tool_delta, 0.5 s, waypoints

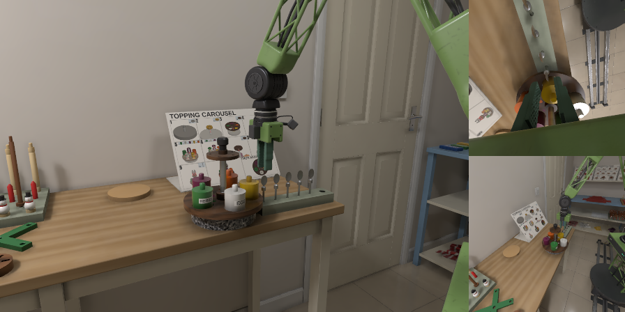R 86 246 869, 0 100 0, 41 0 -91, 26. Base. Camera 376, 0 23 97, 100 0 0

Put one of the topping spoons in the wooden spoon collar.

R498498544501500500500 B500500500
